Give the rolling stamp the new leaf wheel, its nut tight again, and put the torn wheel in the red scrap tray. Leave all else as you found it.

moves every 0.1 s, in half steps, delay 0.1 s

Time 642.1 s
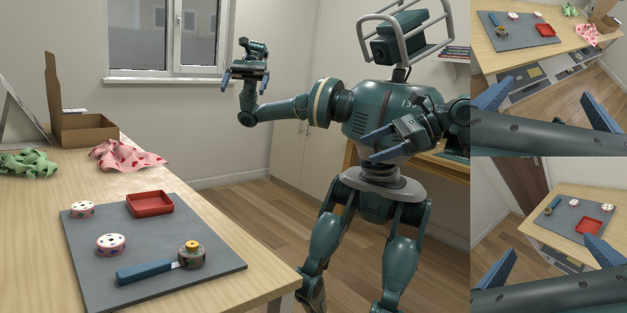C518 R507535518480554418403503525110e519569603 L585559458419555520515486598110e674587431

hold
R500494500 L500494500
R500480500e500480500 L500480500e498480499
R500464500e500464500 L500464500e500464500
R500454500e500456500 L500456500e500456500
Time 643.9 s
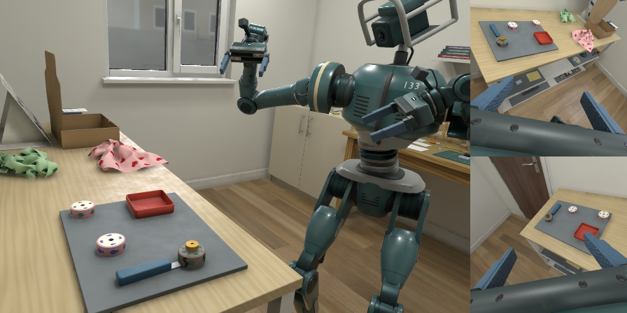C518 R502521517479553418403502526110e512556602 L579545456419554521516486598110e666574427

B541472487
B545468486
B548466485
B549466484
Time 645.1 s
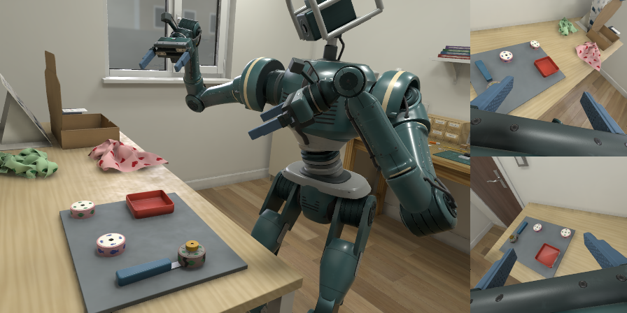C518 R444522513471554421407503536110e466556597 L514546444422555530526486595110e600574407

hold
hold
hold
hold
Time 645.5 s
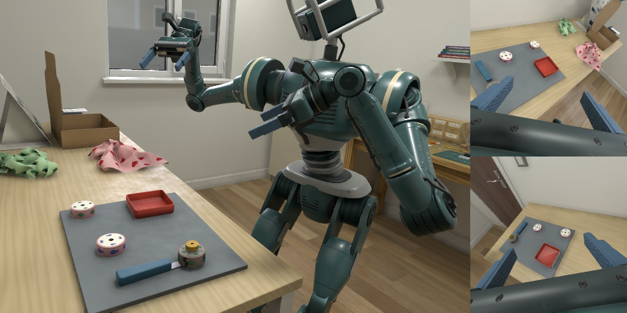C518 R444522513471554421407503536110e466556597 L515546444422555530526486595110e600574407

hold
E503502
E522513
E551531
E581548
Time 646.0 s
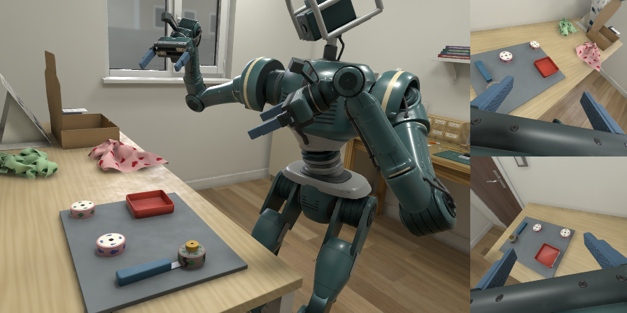C518 R444522513471554421407503536110e466556597 L515545444422555530526486595110e600574407

E595557
E587552
E560536
hold
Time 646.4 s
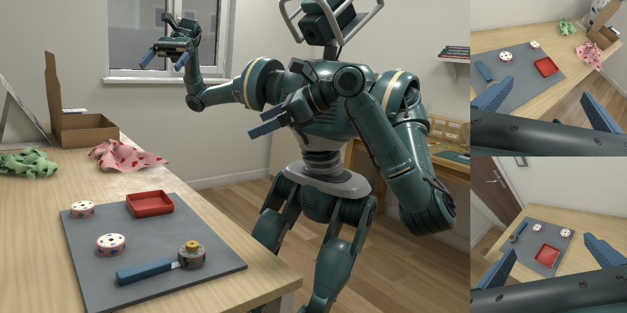C518 R444522513471554421407503536110e466556597 L515546444422555530526486595110e600574407

hold
hold
hold
hold
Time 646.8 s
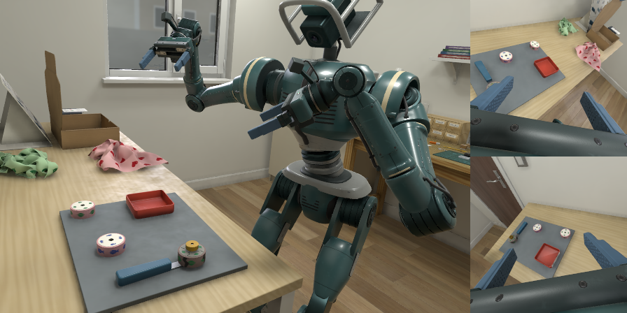C518 R444522513471554421407503536110e466556597 L515545444422555530526486595110e600574407

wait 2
Re495506491
Re489512481
Re487514477
Re487514474
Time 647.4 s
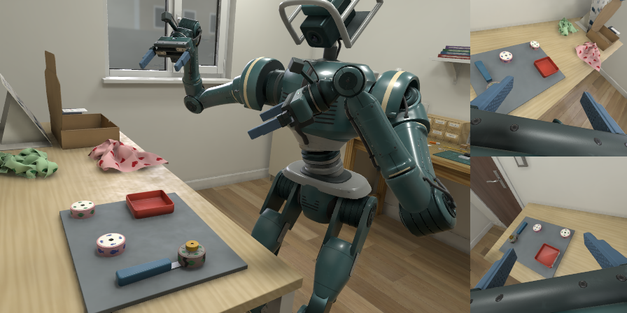C518 R444522513471553421407503536110e464558593 L515546444422555530526486595110e600574407

Re485514470
R501500498e485516470
Re485514468
R500508487500498500460 L492510494491506498460
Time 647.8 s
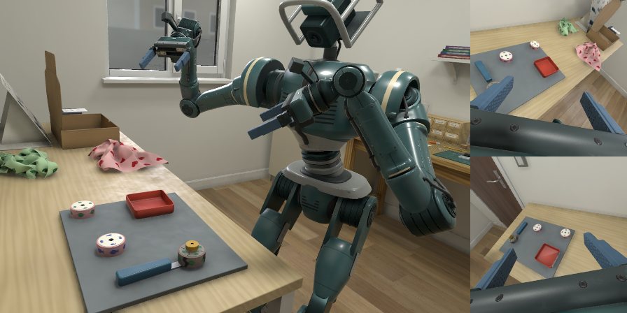C518 R444522513471553421407503536110e462561589 L515546444422555530526486595110e600574407

R502522466502496501460 L478528480478514495460
R503536441503492500460 L464544469465524493460
R506548421503490500460 L454558459452534490500
R507556407503488500460e494494495 L450566453446540488500
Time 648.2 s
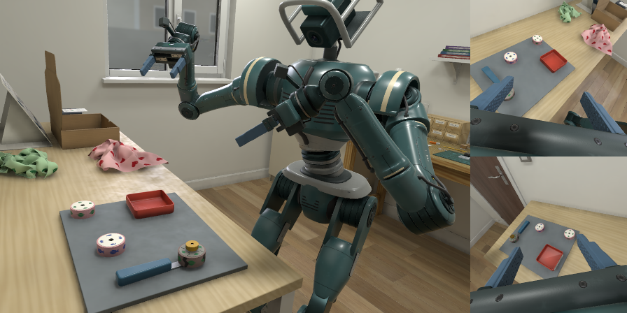C518 R445529501475555420405502531079e461562586 L507555438430566528543508590102e597571405

R508562399504488501460e486482492 L450568453447544486460
R508562399503488502460 L453564456448546485460
R508562399502486501460e477484471 L458560459451548484462
R508562399502484501460e474514439 L463558463454552484500
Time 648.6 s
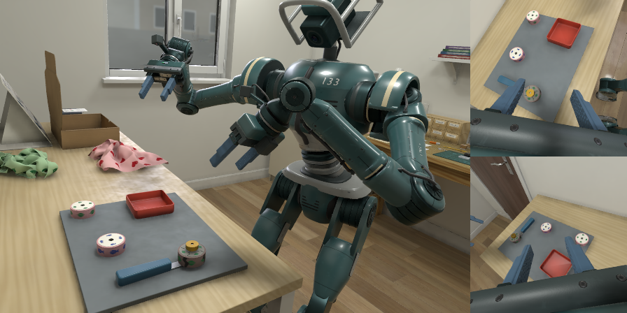C518 R447543479482557420402501522043e457557583 L497569429447582521573531561066e588564404

R508562397503484500460e477538413 L464558464458554482500
R509564395503484500465 L469556465459556481500
R509564398502484501500 L472554468465558480500
R512566397502482501500 L475552470466562478500
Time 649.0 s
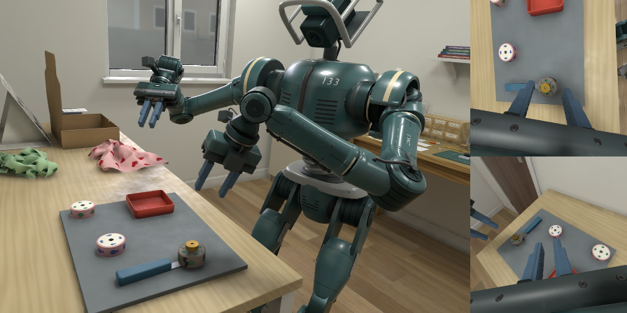C518 R448556457492559420400500510007e453566563 L490582421468594514594531514046e577557405

R509566398502482501500 L477548474470562477500
R509568398502482501500 L482546478475562477500
R511568399503480500500 L486544479479562476500
R511568399503478500500 L489544481483554476500
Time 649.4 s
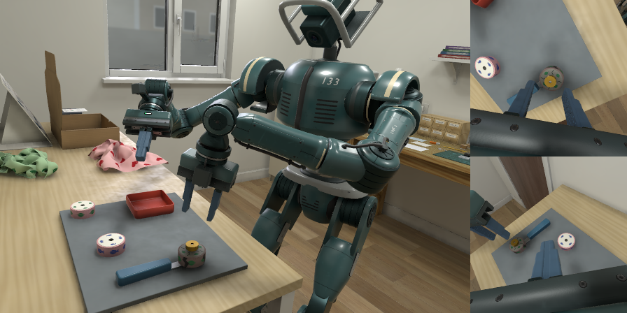C518 R450571434504561421400500495000e455573544 L486592416490599505593511464046e565551410

R508570402502478501500 L488540486488542483500
R510572403500476500500 L490532490491530488500
R511572402500472500500 L497516495497514495500
R510570409500472500500
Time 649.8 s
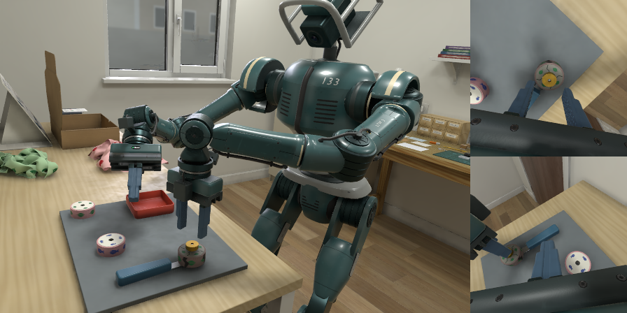C518 R452587413519562424403500476000e460574524 L484599414500600500582500443046e559549414

R511566422500474500500
R508556438497478500500 L500500500500500500500
R505542455497484500500
R502528471500492500500
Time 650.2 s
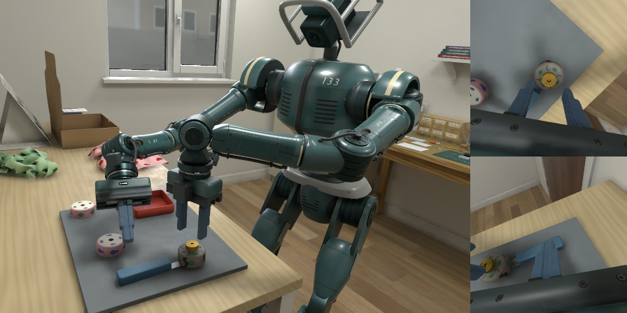C518 R453599398531561428408500460000e467570507 L484599414500600500582500443046e559550414

R500512487
R500504497500500500500
hold
hold
R510516487 L500520503
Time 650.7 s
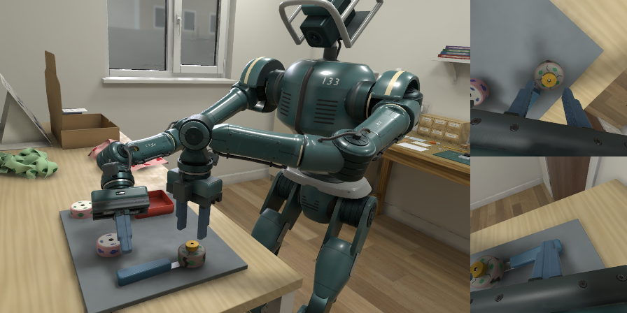C518 R453601397532562428409500459000e468569504 L484599414500600500582500443046e559550414

R517534475 L502540504
R514538478 L503546502
R505534491 L500538500
R500528500 L499522502e499518507
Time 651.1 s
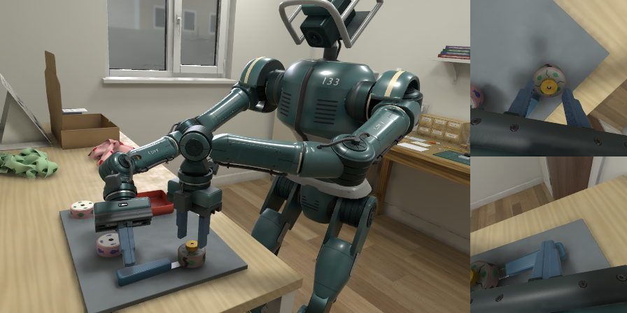C518 R456607393532562428409500459000e472569500 L484607414500600500582500443046e559553415

R500524500
R500526503
hold
hold
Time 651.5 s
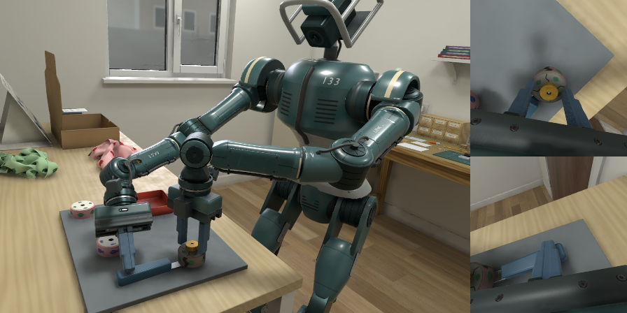C518 R456608392532560427409499459000e472569499 L484608415500600500582500443046e559555416

hold
hold
L500502497
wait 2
L497502498
hold
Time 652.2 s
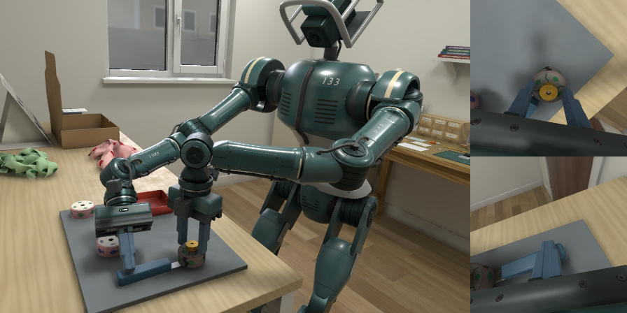C518 R456608392532560426409499459000e472569499 L484608415500600500582500443046e559555415

L498502499
R498524506 L498502499500500500460
R498520506 L498502499500500500460
R498518506 L498502499500474500460
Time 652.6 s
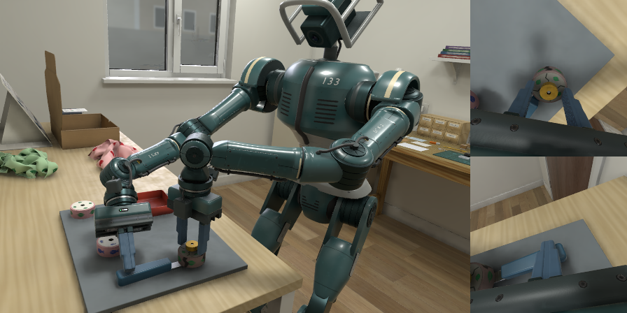C518 R456608392532560427409499459000e472569499 L484608415500600500582500443039e559555415

L498502499500430500465
L498502499502402501500
L498502499502392501500
L498502499502392501500
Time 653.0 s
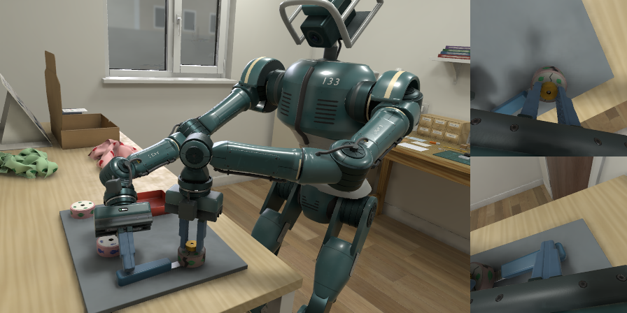C518 R456608392532560427409500459000e472569499 L484608414500600500600500494024e559556416

L498502499502390501500
L498502499502390501500e498518509
L498502499502392501500
L498502499502390501500
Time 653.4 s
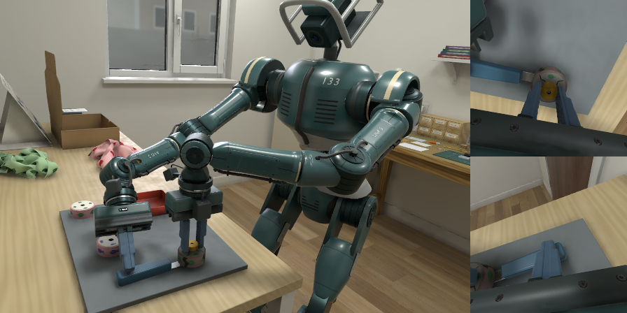C518 R456608392532560427409500459000e472569499 L484608414500600500578500562024e559558417

L498502499502390501500
L497502498500392500500
L497502498500392500500e497516513
L497502498500392503500
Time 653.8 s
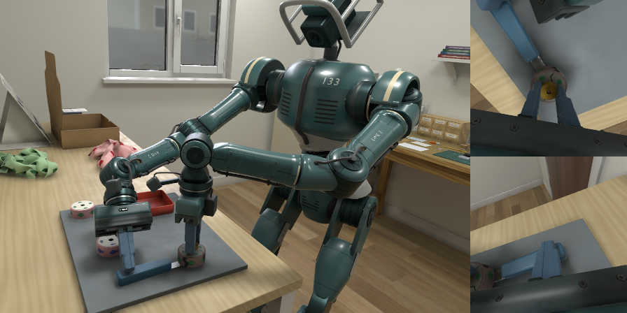C518 R456608392532560427409499459000e472569499 L485608415501600500496500600024e558562420

L497502498500392503500
L497502498502390501500
L497502498502390501500
L497502498500390500500
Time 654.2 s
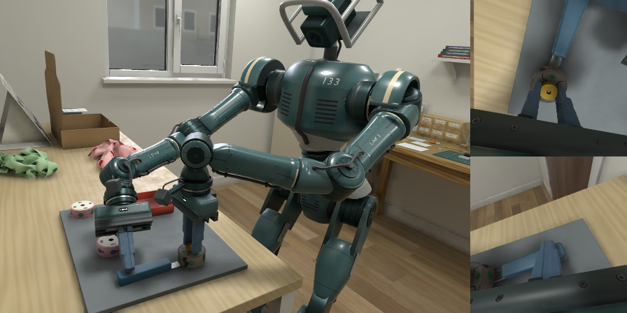C518 R456607392532560427409499459000e472569499 L484608415500600500424500565024e558565422

L498502496500392500500e500502503
L498502496500392503500e505498494
L498502496500392503500
L500502497499392502500e502500497
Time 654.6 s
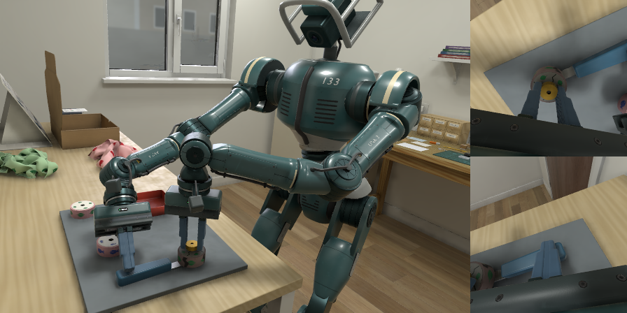C518 R456607392532560427409500459000e472569499 L484608415501600500400501498024e558565422

L500502497499392502500
L500502497502390501500e502500497
L500502497500392500500
L500502497500416500500
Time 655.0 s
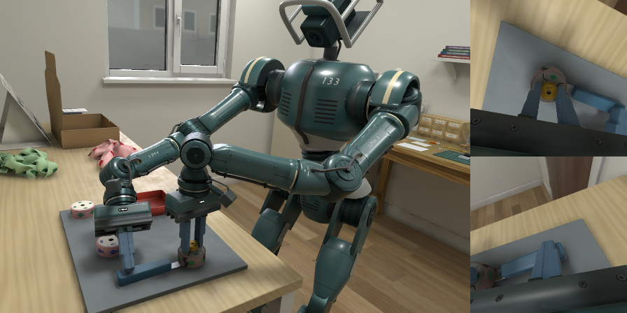C518 R456607392532560427409500459000e472569499 L484608414500600500442500419024e558565422

L500502500500460500500
hold
hold
L500502500500500500513
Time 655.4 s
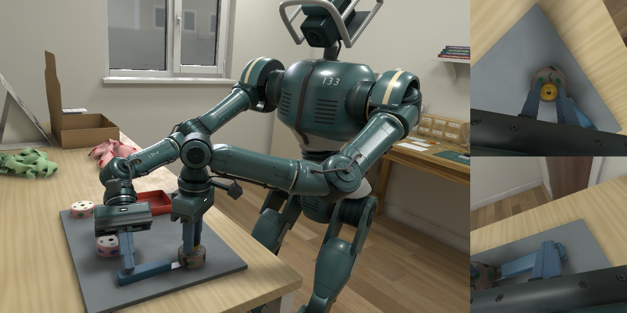C518 R456607392532560427409500459000e472569499 L484608414500600500467500406024e557566423

hold
hold
hold
L498502499500508500500
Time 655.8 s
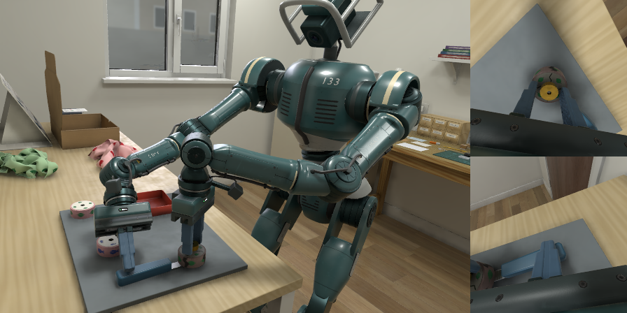C518 R456608392532560427409500459000e472569499 L484608414500600500467500406037e558566423

L498500499500546500500
L498500499500588500500
L498500499500606500500
L498502499500608500500
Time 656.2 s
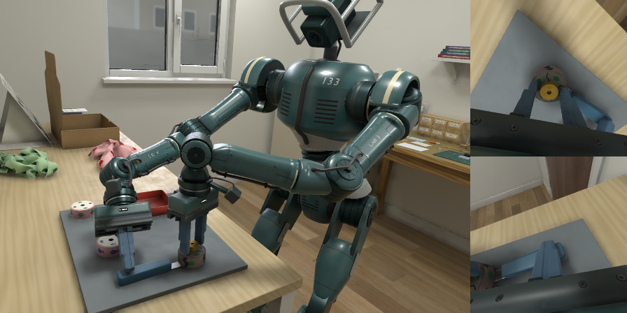C518 R456608392532560427409500459000e472569499 L484608414500600500429500429037e558564421

L498502499500610500500
L498502499500610500500
L500500497498610499500
L498500499498608499500
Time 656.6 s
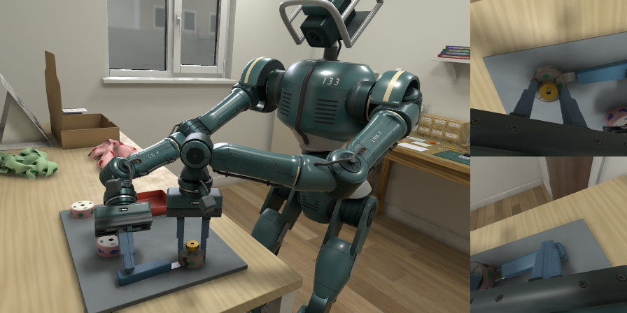C518 R456608392532560427409500459000e472569499 L484608414500600500400500505037e559560418

L498502499500610500500
L498502499500610500500e502492494
L498502499500610500500
L498500499498610499500
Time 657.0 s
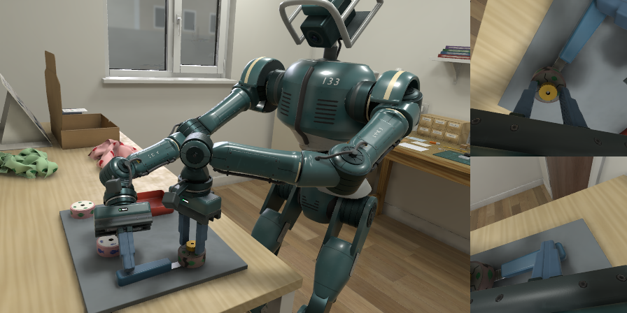C518 R456608392532560427409500459000e472569499 L484608415500600500437500577037e559558417

L500500497498608499500
L498502499500608500500
L498502499500610500500
L498500499498610499500
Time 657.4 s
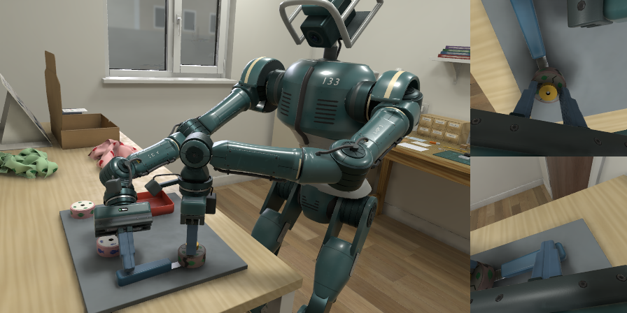C518 R456608392532560427409500459000e472569499 L484608414500600500514500599037e559554415

L500500500500610497500e498494499
L498502499501610498500
L498502499500610500500
L500500497500608500500
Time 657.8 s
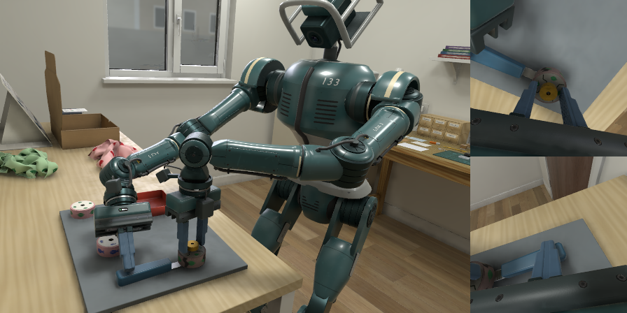C518 R456608392532560427409500459000e472569499 L484608414500600500583500555037e559553414

L500502500500610500500
L498502499498610499500
L498500499498610499500
L498500499500608500500
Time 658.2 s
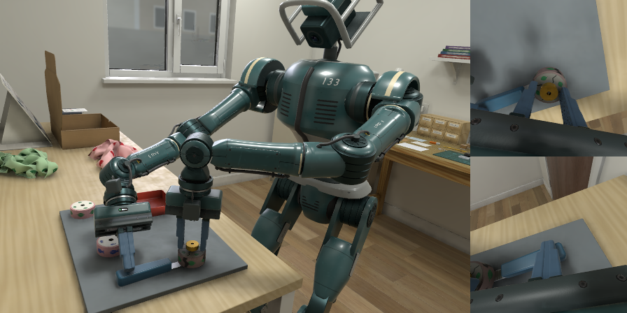C518 R456608392532560427409500459000e472569499 L484608414500600500597500475037e559550414

L500502500500608500500
L498502499498602499500
L498502499498564499500
L498502499500522500500
